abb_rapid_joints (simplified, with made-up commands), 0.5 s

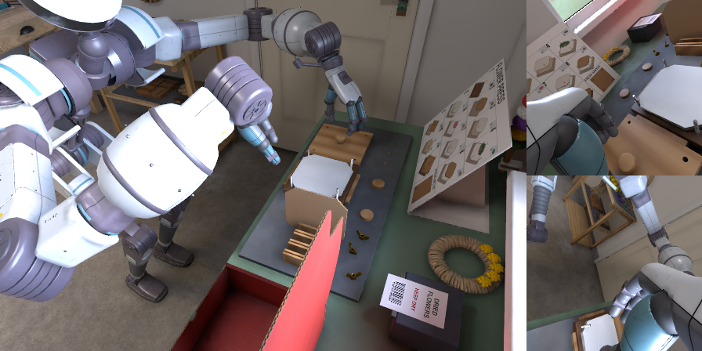R joints 119 40 -60 100 117 -84 -76, 707 -52 244, 31 24 -92, -65 76 -2, 46, tips 22 25 153, 30 91 155, 6 91 154. L joints 107 65 -64 108 74 -65 18, 770 304 99, -1 0 -100, -91 42 0, 62, tips 21 -17 153, 30 -99 155, 6 -99 154. Torso joints 277. Base. Camera 1015 -611 740, -38 64 -67, 89 45 -7
T_ROB_R: MoveAbsJ [118.6,40.3,-60.2,99.6,116.6,-84.1,-76.0], v10, fine, tool0;
T_ROB_R: g_MoveTo 45.8;
T_ROB_R: Set_thumb [21.7,25.0,153.3];
T_ROB_R: Set_index [29.7,91.0,154.5];
T_ROB_R: Set_middle [5.7,91.4,154.0];
T_ROB_L: MoveAbsJ [107.1,64.9,-63.9,108.3,74.5,-65.4,17.9], v10, fine, tool0;
T_ROB_L: g_MoveTo 62.0;
T_ROB_L: Set_thumb [21.5,-16.6,153.3];
T_ROB_L: Set_index [30.0,-99.2,154.6];
T_ROB_L: Set_middle [5.9,-98.8,154.4];
Set_torso [276.8];
Set_base [0.0,0.0,0.0];

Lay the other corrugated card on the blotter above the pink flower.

T_ROB_R: MoveAbsJ [112.5,41.9,-57.0,87.1,120.5,-70.7,-64.4], v200, fine, tool0;
T_ROB_R: g_MoveTo 46.4;
T_ROB_R: Set_thumb [21.7,24.9,153.3];
T_ROB_R: Set_index [29.7,90.9,154.5];
T_ROB_R: Set_middle [5.8,91.3,154.0];
T_ROB_L: g_MoveTo 62.2;
T_ROB_L: Set_thumb [21.4,-16.6,153.3];
T_ROB_L: Set_index [30.0,-99.6,154.7];
T_ROB_L: Set_middle [5.8,-99.6,154.2];
Set_base [0.1,-0.1,0.0];
